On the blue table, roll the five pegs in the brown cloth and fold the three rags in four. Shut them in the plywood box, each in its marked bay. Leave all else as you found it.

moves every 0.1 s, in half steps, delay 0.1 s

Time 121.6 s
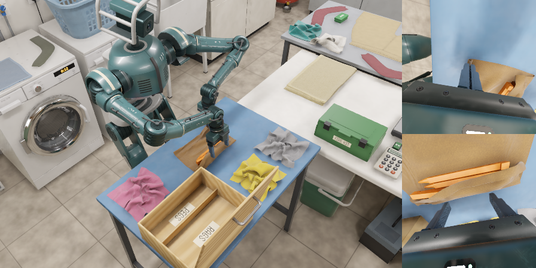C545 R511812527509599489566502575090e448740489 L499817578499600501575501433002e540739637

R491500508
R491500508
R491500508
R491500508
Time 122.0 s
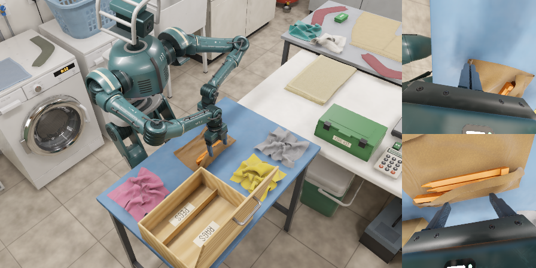C545 R509812529509599489566502575090e448739489 L499817578499600501575501433002e540739637

R491500508
R491500508
R490500509
R490500509
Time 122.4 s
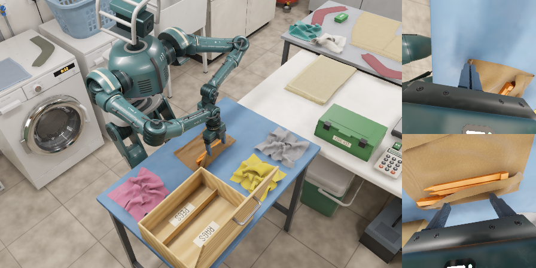C545 R508812531509599489566502575090e448739488 L499817578499600501575501433002e540739637

R491502508
R491502508
R490500509
R490500509
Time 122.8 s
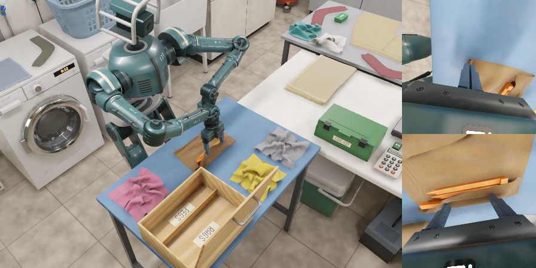C545 R506812532509599489566502575090e447739488 L499817578499600501575501433002e540739637

R491500508
R492500506
R494500506
R496500505
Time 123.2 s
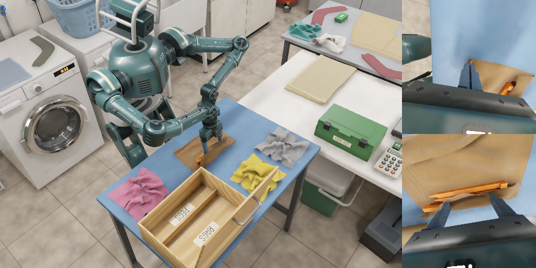C545 R504812534509599489566502575090e447739488 L499817578499600501575501433002e540739637

hold
hold
hold
hold
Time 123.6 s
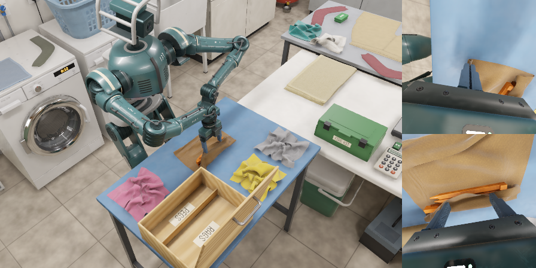C545 R503812535509599489566502575090e447739488 L499817578499600501575501433002e540739637

hold
hold
R497502501500502500500
R496504505
R494506506
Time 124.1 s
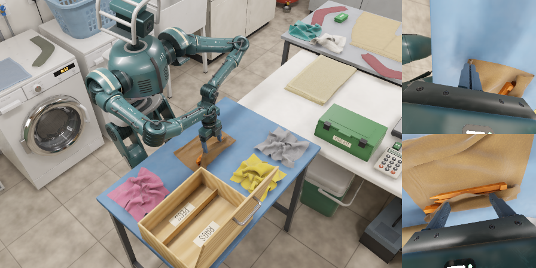C545 R503812535509599489567502574090e447739488 L499817578499600501575501433002e540739637

R491506508502500501500
R489508509
R490508509
R490508509
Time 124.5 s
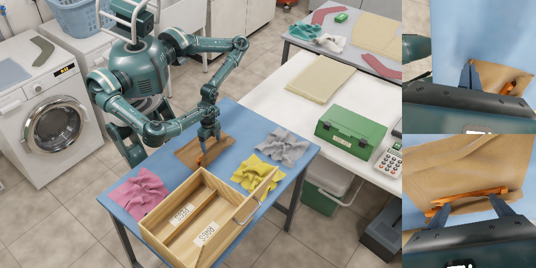C545 R501813536509599490567501574090e447740488 L499817578499600501575501433002e540739637

R490506509
R490506509
R490504509
R491502508
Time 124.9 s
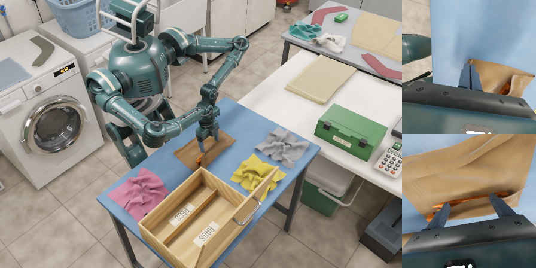C545 R499815538509599490567501574090e447741488 L499817578499600501575501433002e540739637

R494502504
hold
R497500501
hold
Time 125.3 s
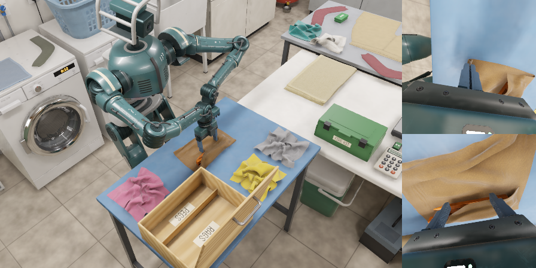C545 R498815539509599490567501574090e447742488 L499817578499600501575501433002e540739637

R500500500
hold
hold
R500492500
R501484498
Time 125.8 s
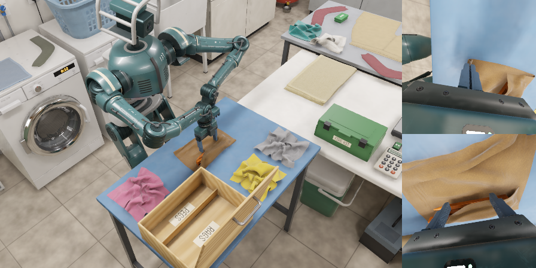C545 R498815539509599490567501574090e447742488 L499817578499600501575501433002e540739637

R502470494e500476494
R501462490501498498500
R505460479
R505470468
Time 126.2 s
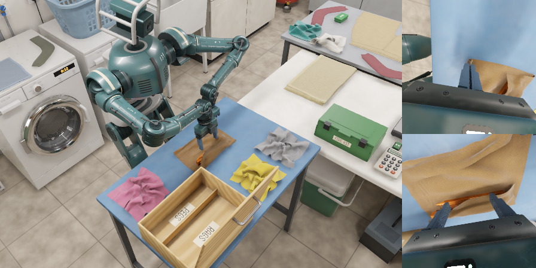C545 R498809538510599490567501574090e447738487 L499817578499600501575501433002e540739637

R509476456
R510482451
R512486447
R514492448
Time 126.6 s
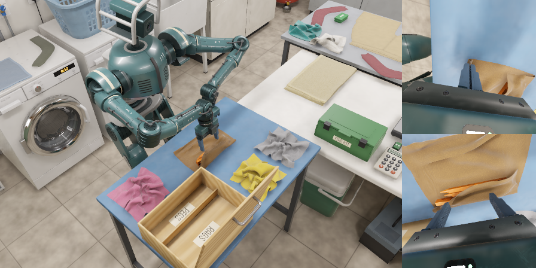C545 R500804530510599490566501575090e443735483 L499817578499600501575501433002e540739637

R518496447
R522500448
R523504451e492496493
R522506455e492494493
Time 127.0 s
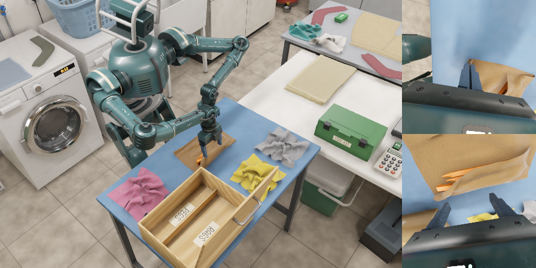C545 R504803519510599491566501575090e440734479 L499817578499600501575501433002e540739637

R517504463
R510502476
R506500489
hold
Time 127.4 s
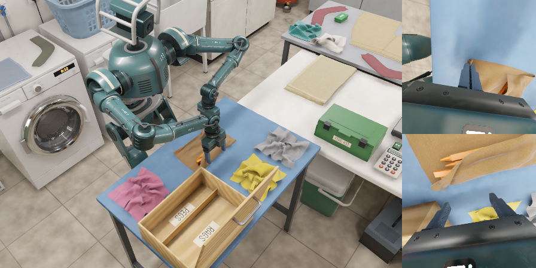C545 R507804512510599491566501575090e439734479 L499817578499600501574501433002e540739637

hold
R500500500
R500500500501500498493
R499502497
R497504497500500500476
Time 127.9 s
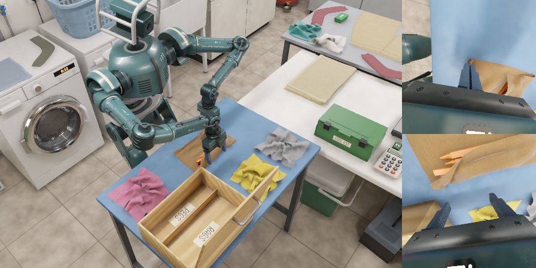C545 R507804511510599491566500575090e439734479 L499817578499600501575501433002e540739637

R494508494
R491510490500500500472
R488514485
R488514485500500500470
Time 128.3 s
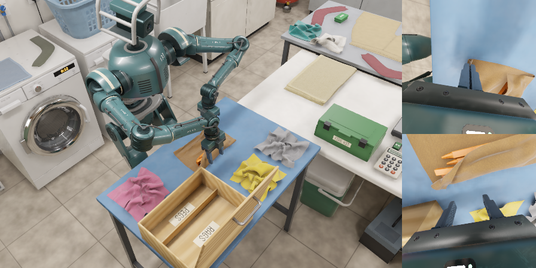C545 R506805510510599491566500575058e438734478 L499817578499600501575501433002e540739637

R487514487
R487512487500500500471
R486514485
R488516485501502498485
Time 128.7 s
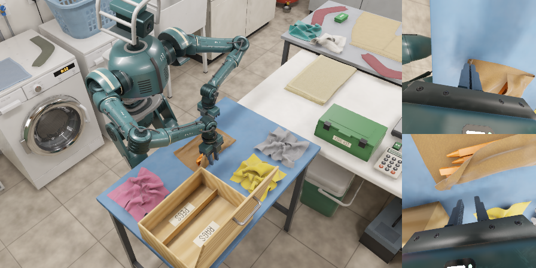C545 R504808507510599491566500575022e435736476 L499817578499600501575501433002e540739637

R491520490
R492524493500500500500
R495526496
R498526499
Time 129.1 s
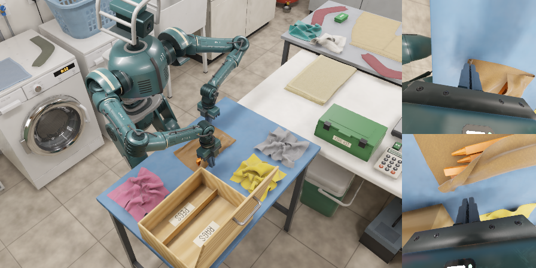C545 R501812505511599491567500574003e432738474 L499817578499600501575501433002e540739637

R497524501
R498516499
R501508498
R500502500
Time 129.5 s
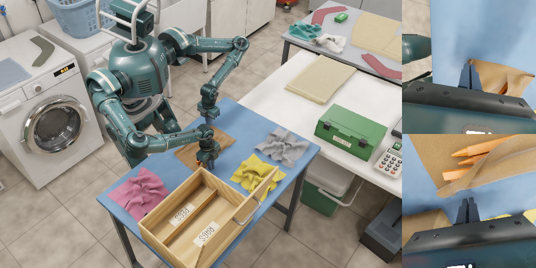C545 R501817505511599491567500574003e432741475 L499817578499600501575501433002e540739637

hold
hold
R497498501
R494498504
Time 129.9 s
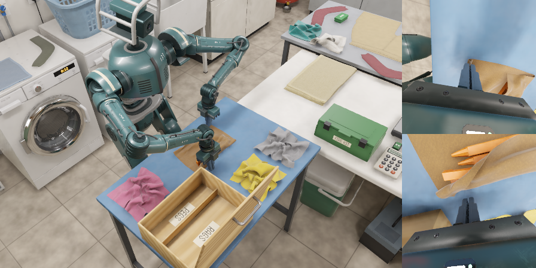C545 R501817505511599491567500574003e432741475 L499817578499600501575501433002e540739637

R489496509
R485494512e499490497
R485490512
R488486511
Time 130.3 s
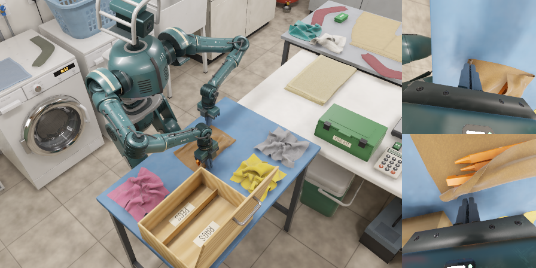C545 R499816506511599491567500575003e431740474 L499817578499600501575501433002e540739637

R490484509
R490484511
R488486511
R488486511
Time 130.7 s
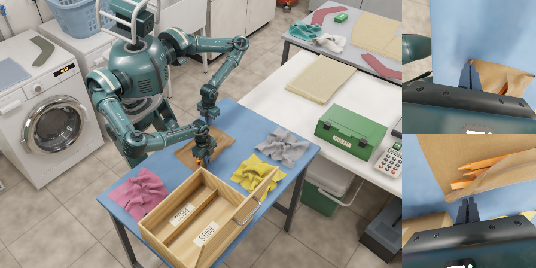C545 R496813509511599491567500574003e431738473 L499817578499600501575501433002e540739637

R488488511
R487490513
R485494514
R485498514
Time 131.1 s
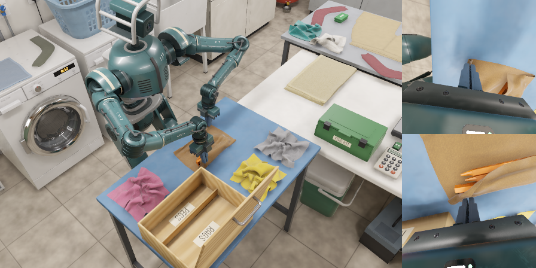C545 R494811511511599491567500574003e430737472 L499817578499600501575501433002e540739637

R485502514499500502500
R485502514
R484500516
R482500515
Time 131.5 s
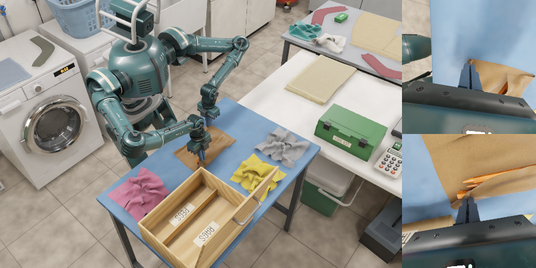C545 R490811514510599490567500574003e429737472 L499817578499600501575501433002e540739637

R483502513
R485502514
R487504514
R487506514
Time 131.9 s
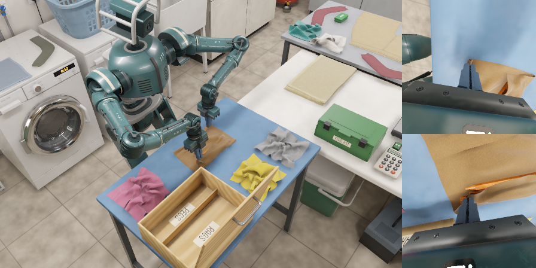C545 R487811517510599490567500574003e429737472 L499817578499600501575501433002e540739637

R488508511
R491506508
Re502496501
hold
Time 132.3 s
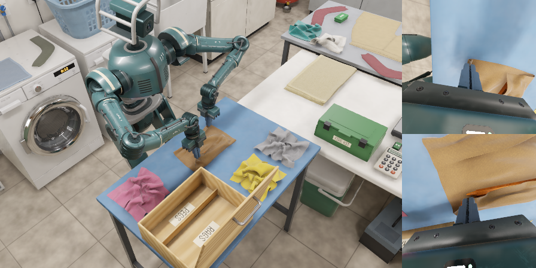C545 R485812519510599490567500574003e428738472 L499817578499600501575501433002e540739637

hold
R500502500
hold
hold
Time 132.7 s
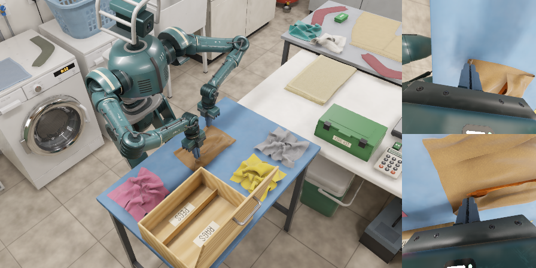C545 R485812519510599490567500574003e429738472 L499817578499600501575501433002e540739637

hold
R497494503
R496488507500496500504
R494484513500488500500
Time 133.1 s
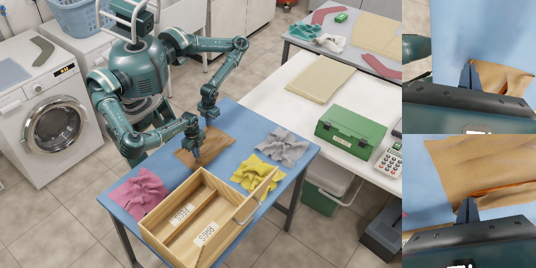C545 R484811519510599490567500575003e429738472 L499817578499600501575501433002e540739637

R494484519499480502505
R495490521499474504500
R498498525499468504500
R500502525499464504500
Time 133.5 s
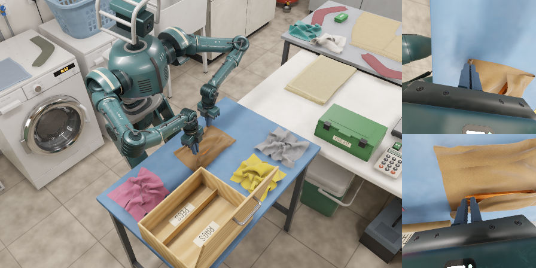C545 R483809523510599491554502584008e430736472 L499817578499600501575501433002e540739637

R500502525499464504505
R500502523499464504500e518490510
R500502523499464504503
R502500524499464502500
